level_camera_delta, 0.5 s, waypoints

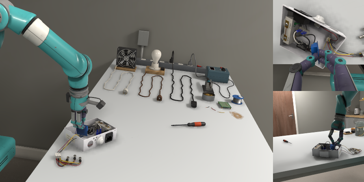R -137 503 1022, 6 97 22, -27 23 -94, 0, tips 0 -5 121, 10 5 123, -10 5 123. Camera 573, 4 34 94, 99 -11 0

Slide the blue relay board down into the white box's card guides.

R493493492521531490500t500523485i500481489m500481489
